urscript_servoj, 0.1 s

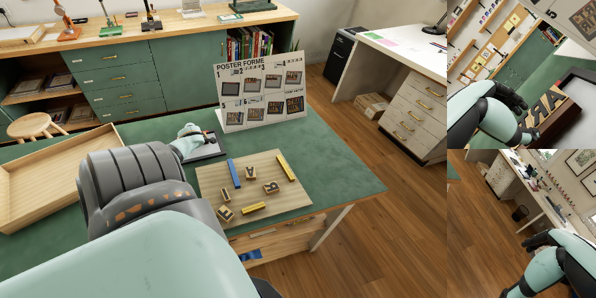R joints 25 33 -10 133 81 -140 89, 413 -224 1061, 0 0 -100, 100 0 0, 81, tips 13 -10 103, 18 89 104, 3 90 105. L joints -18 33 28 89 7 -63 83, 227 711 853, 7 31 -95, -21 -92 -32, 31, tips 13 -18 105, 17 -60 105, 3 -61 105. Torso joints 345. Base. Head 61 46. Camera 48 72 1476, 31 61 -73, 88 -48 -3
servoj([0.4306, 0.5730, -0.1692, 2.3198, 1.4060, -2.4444, 1.5568]) # right
rq_move(0) # right
set_thumb([0.013, -0.010, 0.103]) # right
set_index([0.018, 0.089, 0.104]) # right
set_middle([0.003, 0.090, 0.105]) # right
servoj([-0.3142, 0.5790, 0.4900, 1.5469, 0.1177, -1.1031, 1.4475]) # left
rq_move(158) # left
set_thumb([0.013, -0.018, 0.105]) # left
set_index([0.017, -0.060, 0.105]) # left
set_middle([0.003, -0.061, 0.105]) # left
set_torso([0.345])
set_base([0.000, 0.000, 0.0000])
set_head([1.0705, 0.8057])

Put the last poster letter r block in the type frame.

servoj([0.4329, 0.5745, -0.1691, 2.3209, 1.4111, -2.4481, 1.5616]) # right
servoj([-0.3214, 0.5888, 0.4783, 1.5567, 0.1242, -1.1152, 1.4669]) # left
rq_move(145) # left
set_thumb([0.013, -0.015, 0.105]) # left
set_index([0.017, -0.063, 0.105]) # left
set_middle([0.003, -0.064, 0.106]) # left
set_base([0.000, 0.000, -0.0003])
